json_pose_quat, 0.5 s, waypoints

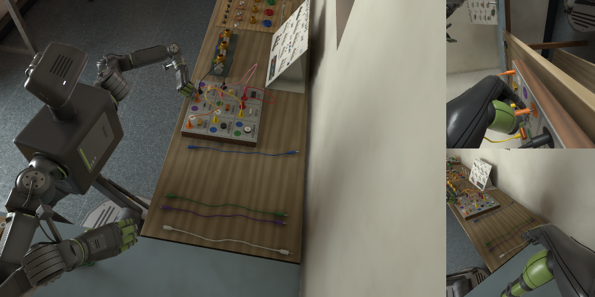R 320 -280 378, -31 39 -87, 77 64 1, 96, tips 15 -12 123, 21 106 124, 4 106 125, -13 107 122, -28 104 102. L 224 517 66, 76 0 -65, 1 100 0, 1, tips 14 -35 124, 16 -57 126, 6 -45 62, -10 -43 56, -22 -42 51. Base. Camera 698 -531 1247, -18 56 -81, 94 33 2
{"right": {"position": [0.320, -0.280, 0.378], "rotation": [0.230, -0.410, -0.875, -0.112], "gripper": 0.096, "thumb": [0.015, -0.012, 0.123], "index": [0.021, 0.106, 0.124], "middle": [0.004, 0.106, 0.125], "ring": [-0.013, 0.107, 0.122], "little": [-0.028, 0.104, 0.102]}, "left": {"position": [0.224, 0.517, 0.066], "rotation": [0.421, 0.005, 0.907, 0.000], "gripper": 0.001, "thumb": [0.014, -0.035, 0.124], "index": [0.016, -0.057, 0.126], "middle": [0.006, -0.045, 0.062], "ring": [-0.010, -0.043, 0.056], "little": [-0.022, -0.042, 0.051]}, "base": [0.000, 0.000, 0.000]}

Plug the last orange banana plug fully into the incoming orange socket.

{"right": {"position": [0.321, -0.279, 0.378], "rotation": [0.230, -0.410, -0.875, -0.111]}, "left": {"position": [0.224, 0.519, 0.061], "rotation": [0.419, 0.004, 0.908, 0.000], "gripper": 0.000, "thumb": [0.019, -0.051, 0.118], "index": [0.019, -0.040, 0.120], "ring": [-0.010, -0.043, 0.057], "little": [-0.022, -0.041, 0.052]}}
